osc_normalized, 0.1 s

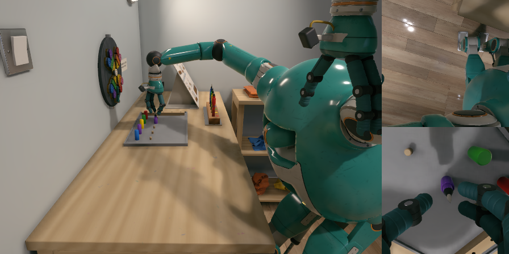R 439 -558 72, 2 -4 -100, 52 -85 5, 26, tips 0 -22 145, 12 21 146, -12 21 147. L 242 285 310, 0 0 -100, 0 -100 0, 126, tips 0 75 145, 12 -74 147, -12 -74 147. Base. Camera 580 645 441, -23 -91 -35, -97 25 0

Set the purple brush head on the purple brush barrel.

[0.004, 0.002, -0.014, 0.000, 0.000, 0.000, 0.53, 0.000, 0.000, 0.000, 0.000, 0.000, 0.000, 0.000, 0.000, 0.000, 0.000, 0.000, 0.000, 0.000, 0.000, 0.000, -1.00, 0.000, 0.000, 0.000, 0.000, 0.000, 0.000, 0.000, 0.000, 0.000, 0.000, 0.000, 0.000]
